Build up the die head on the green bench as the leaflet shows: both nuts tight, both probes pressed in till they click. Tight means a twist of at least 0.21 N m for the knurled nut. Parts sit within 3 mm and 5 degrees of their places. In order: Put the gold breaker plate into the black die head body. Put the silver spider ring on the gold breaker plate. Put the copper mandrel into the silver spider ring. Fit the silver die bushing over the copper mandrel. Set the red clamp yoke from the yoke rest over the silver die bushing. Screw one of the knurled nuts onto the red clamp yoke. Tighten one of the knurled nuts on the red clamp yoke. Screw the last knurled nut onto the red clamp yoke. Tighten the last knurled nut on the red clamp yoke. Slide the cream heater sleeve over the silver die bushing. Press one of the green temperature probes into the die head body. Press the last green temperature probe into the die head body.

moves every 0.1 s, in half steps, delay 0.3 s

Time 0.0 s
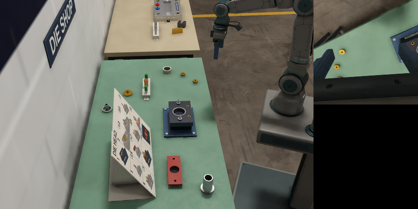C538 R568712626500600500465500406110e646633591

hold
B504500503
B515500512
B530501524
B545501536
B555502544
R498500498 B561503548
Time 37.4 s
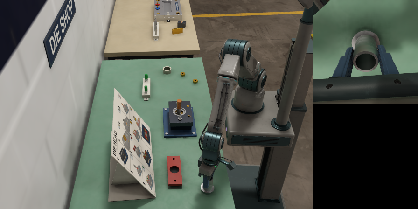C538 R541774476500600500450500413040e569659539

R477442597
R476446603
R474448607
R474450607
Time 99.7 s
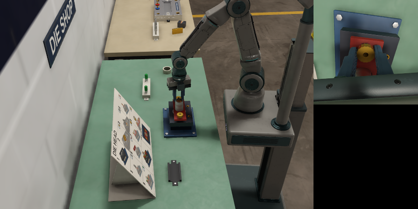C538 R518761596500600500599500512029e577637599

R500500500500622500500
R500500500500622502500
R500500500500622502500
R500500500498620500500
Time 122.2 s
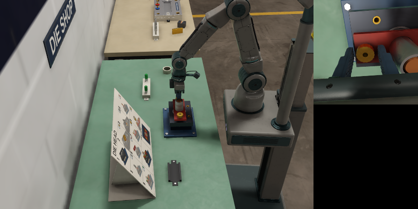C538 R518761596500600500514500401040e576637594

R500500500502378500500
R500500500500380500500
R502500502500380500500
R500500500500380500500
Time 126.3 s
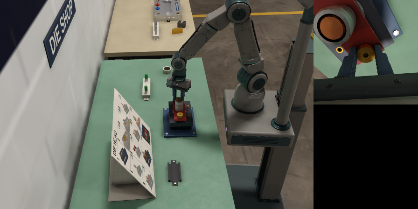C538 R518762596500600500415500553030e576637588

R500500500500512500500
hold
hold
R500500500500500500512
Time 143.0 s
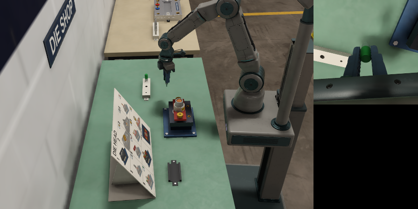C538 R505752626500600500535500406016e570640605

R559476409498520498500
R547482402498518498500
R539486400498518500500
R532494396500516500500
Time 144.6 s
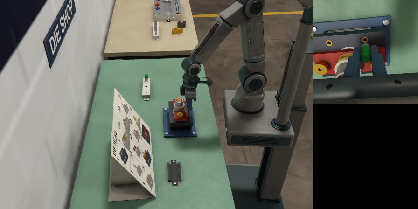C538 R529754570500600500501500400016e589634591

R500522502
R500518500
R502518500
R500518500
R500518500
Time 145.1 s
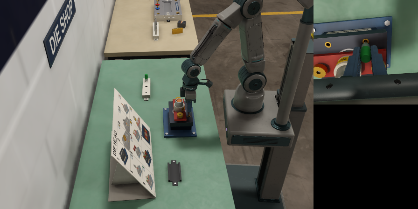C538 R529757571500600500500500400016e586635591

R498520500
R498520500
R498520500
hold
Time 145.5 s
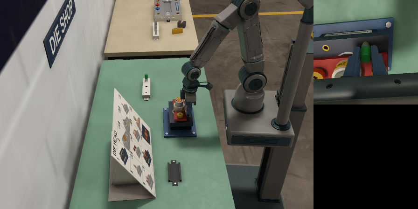C538 R529761571500600500501500400016e583635591

hold
R500510500
hold
hold
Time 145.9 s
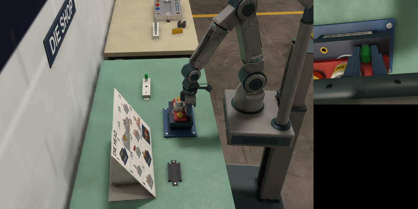C538 R529763571500600500501500400017e581636590

R500502500
R500498500
R500496500
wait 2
R500496500500500500514
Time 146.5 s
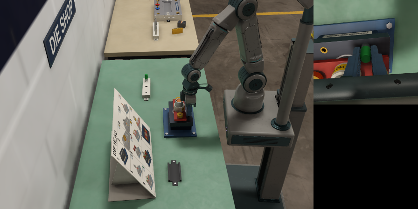C538 R529763571500600500501500400016e582636590

hold
hold
hold
R500494500
R500482500
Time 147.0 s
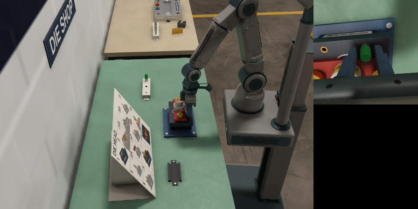C538 R529762570500600500501500400030e582636590

R500462502
R498442504
R491428520
R478422541
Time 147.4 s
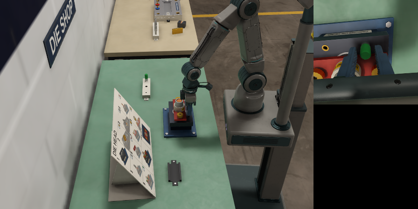C538 R529758571500600500501500400030e585635591

R465432564
R454452582
R447472593
R445486597
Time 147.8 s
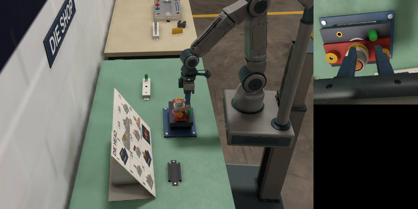C538 R526745576500600500501500400030e594633592

R447496597
R447502597
R445508599502500500512
R445512597
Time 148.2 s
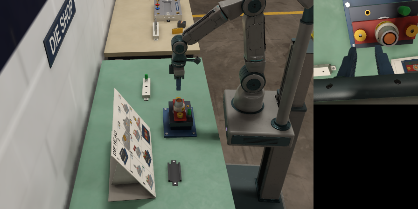C538 R516739595500600499501499400030e591634595

R445516597
R447520595
R447524595
R447526595
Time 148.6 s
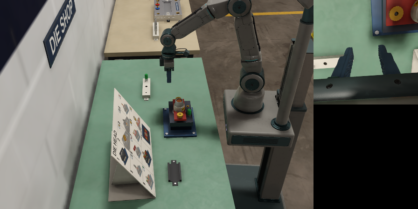C538 R504741615500600500501500400042e580636600

R447528595
R449532593
R449536591
R449538591
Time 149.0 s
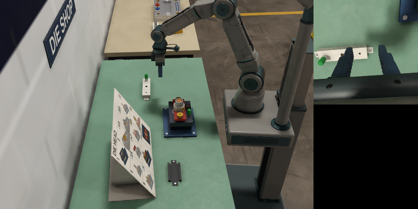C538 R494746635500600500501500400042e566642607

R449542589
R451546586
R458548574
R469544554
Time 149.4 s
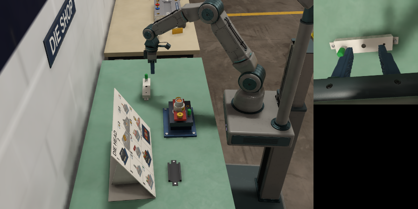C538 R483753655500600500501500400042e553651618

R480534533
R489522515
R496512504
hold
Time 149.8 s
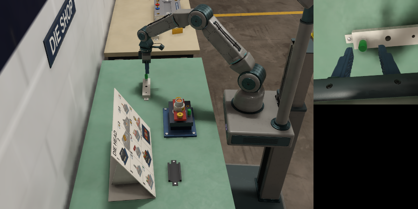C538 R476763669500600500501500400042e543663628

hold
R500500500
hold
R498506500
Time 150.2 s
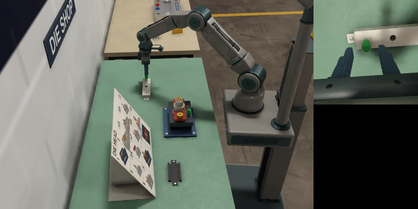C538 R475765670500600500501500400042e542666629

R496514500
R496528498
R498542498
R500544498
R500532500
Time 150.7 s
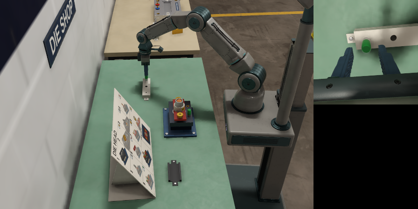C538 R474767670500600500501500400042e541667629

R500516500
hold
hold
R500500502500500500460
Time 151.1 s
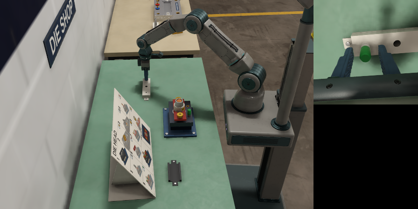C538 R474775669500600500501500400042e539670631

R500500502500500500460
R500500500500500500472
hold
hold
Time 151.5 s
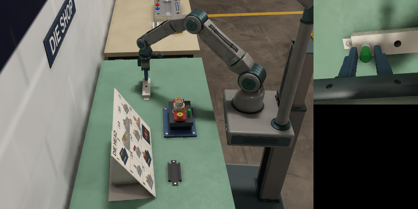C538 R474775670500600500501500400017e538670631

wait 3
R500486500
R500472500
R504460498
R512456493
R533454476
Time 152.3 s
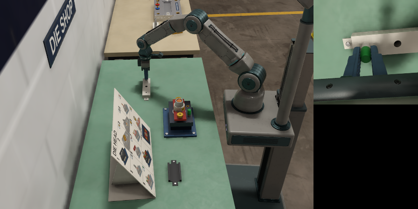C538 R474774669500600500501500400016e539670631

R556454459
R573456442
R580460432
R582466424
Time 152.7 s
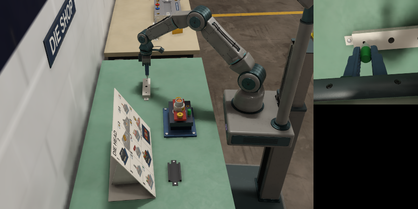C538 R477766667500600500501500400016e543664628

R580468420
R579470416
R575472412
R569476410
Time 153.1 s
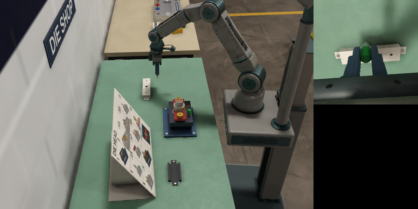C538 R493757654499600500501500400016e557649618

R565478407
R561480403
R559484399
R554488395
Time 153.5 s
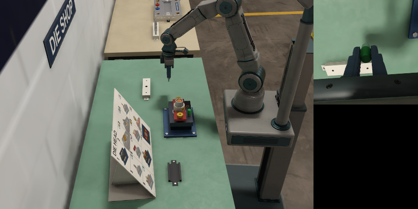C538 R508752636499600500501500400016e572639608

R550492395
R544500394
R540510396
R529522415
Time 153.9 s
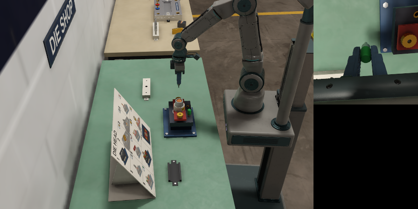C538 R520748615499600501501501400016e587635599

R517528439
R508526468
R503518486
hold
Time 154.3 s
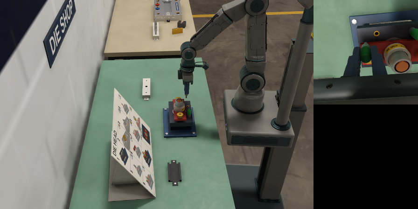C538 R528750595500600501501501400016e594633595

R500502500
hold
hold
R500510500
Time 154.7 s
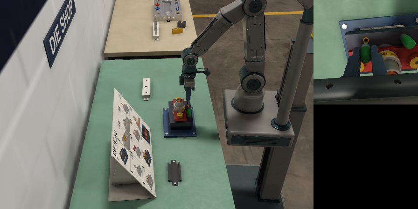C538 R529754590500600500501500400016e592634594

R500520500
R500522500
R500518500
R500516500
R500518500
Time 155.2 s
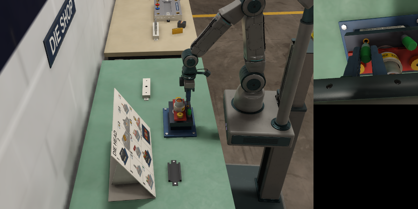C538 R529756591500600500501500400016e590634595

R500518500
R500520500
R500520500
R500518500
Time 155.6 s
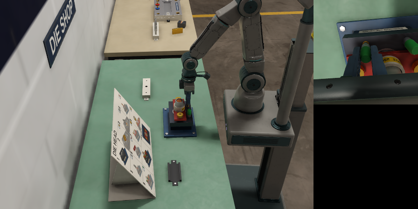C538 R529760590500600500501500400016e587634595

R500518500
hold
hold
R500502500
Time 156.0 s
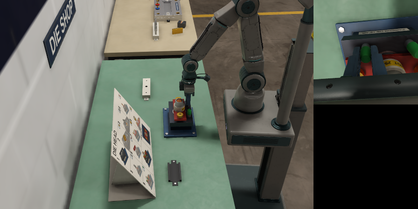C538 R529762590500600500501500400016e584635595

R500496500
hold
hold
R500496500500500500514
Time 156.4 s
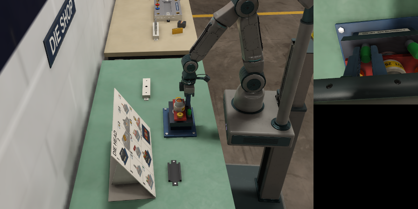C538 R529763590500600500501500400016e584635595

hold
hold
hold
R500498500
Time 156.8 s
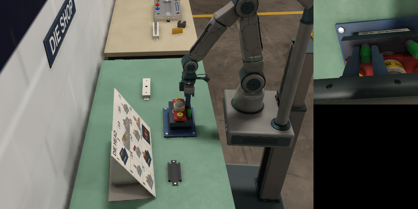C538 R529762590500600500501500400030e584635595

R500490500
R500476500
R500456502
R500436502
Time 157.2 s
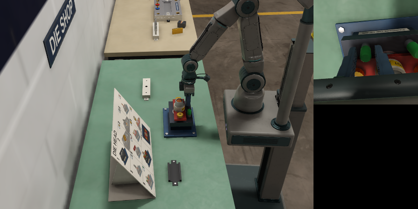C538 R529762590500600500501500400030e585635595

R502422500
R502416500
R500418500
R500424500500500500540
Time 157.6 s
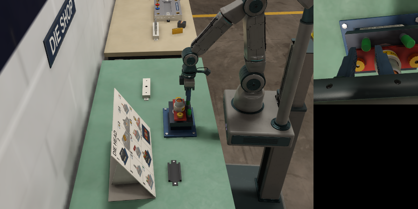C538 R529751591500600500501500400030e592634594

R500444500
R500466500
R500486500
hold
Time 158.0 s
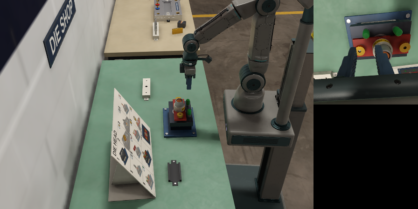C538 R529735590499600500501500400045e605633593

R500500500
hold
hold
hold
hold
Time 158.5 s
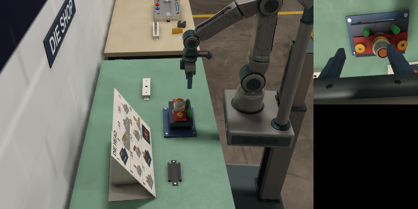C538 R529732590500600500501500400070e608633593

hold
hold
hold
hold
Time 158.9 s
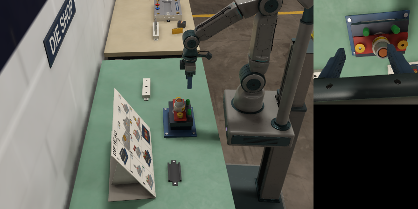C538 R529732590500600500501500400070e607633593

hold
hold
hold
hold
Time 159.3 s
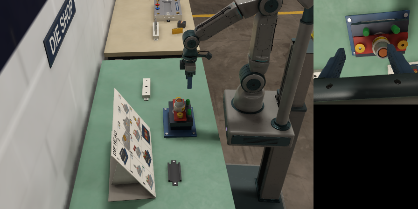C538 R529732590500600500501500400070e607633593

done
